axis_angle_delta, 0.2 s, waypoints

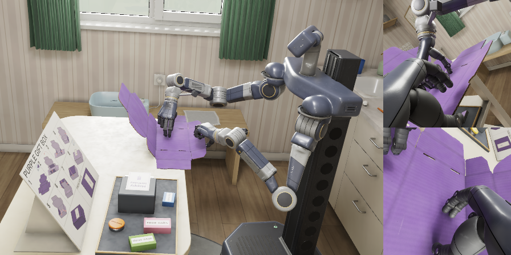R 540 -175 857, 1 0 -100, 40 92 1, 52, tips 14 12 124, 23 79 125, 6 79 125, -10 40 66, -21 39 60. L 418 -56 871, 27 -50 -82, -39 73 -57, 45, tips 18 -14 125, 23 -74 125, 7 -74 126, -10 -40 66, -22 -40 59. Base. Camera 865 1623 1747, -21 -88 -43, -98 20 7

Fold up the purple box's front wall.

right position: -0.2 -0.1 -1.6; rotation: 0.04 0.98 0.19 0.6; gripper: 4.8; thumb: 0.2 0.5 0.1; index: 0.0 0.0 0.0; middle: 0.0 0.2 0.1; ring: 0.0 0.0 0.0; little: 0.0 0.0 0.0
left position: 1.3 -0.1 2.3; rotation: -0.46 -0.87 0.16 0.3; gripper: 2.9; thumb: -0.6 -0.8 -0.1; index: 0.0 0.0 0.0; middle: 0.0 0.0 0.0; ring: 0.0 0.0 0.0; little: 0.0 0.0 0.0
base: 0.0 0.0 0.0
